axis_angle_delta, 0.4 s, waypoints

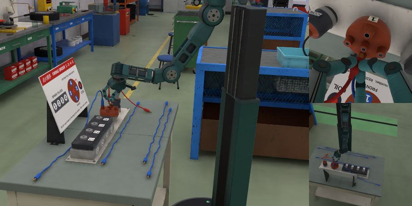R 544 -214 991, 30 -39 -87, 68 73 -9, 7, tips 0 -16 151, 4 2 147, -13 7 151. Base. Camera 798 1685 1659, -24 -91 -34, -97 25 3

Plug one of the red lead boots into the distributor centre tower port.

position: 0.0 0.0 -0.6; rotation: -0.97 0.23 0.00 1.1; gripper: 0.0; thumb: -0.1 1.5 -0.8; index: -0.4 -0.4 -0.3; middle: 1.5 -1.4 -1.1
base: 0.0 0.0 0.0
